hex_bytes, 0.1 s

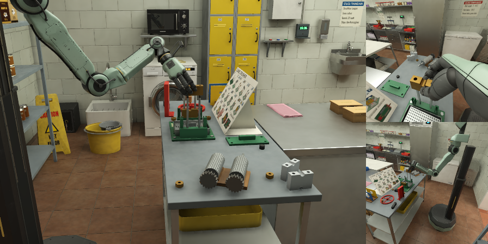R 40 355 1465, 57 82 5, 11 -2 -99, 18, tips 20 37 149, 27 74 150, 5 74 150, -16 74 145. Base. Camera 1460, 0 33 94, 100 0 0

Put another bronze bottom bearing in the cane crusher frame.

7ED7F8818800800800F85800800800800800800800800800800800800800800800
